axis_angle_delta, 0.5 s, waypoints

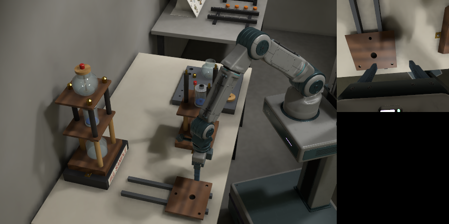R 560 141 83, 1 -1 -100, -51 -86 0, 91. Base. Camera 944 1205 1325, -18 -75 -64, -97 25 -2

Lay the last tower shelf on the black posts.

position: 2.3 1.7 -5.8; rotation: 0.92 0.36 0.14 0.3
base: 0.0 0.0 0.0
